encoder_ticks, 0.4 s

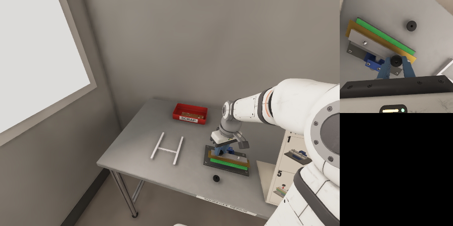R joints -6 3 126 0 52 153, 429 39 88, 0 1 -100, -54 84 1, 26. Torso joints 395. Camera 8 170 590, 78 18 -60, 23 -97 0
1982,2082,3476,2053,2636,3791,26,395

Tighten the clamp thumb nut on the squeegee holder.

1982,2083,3474,2051,2639,3724,38,395
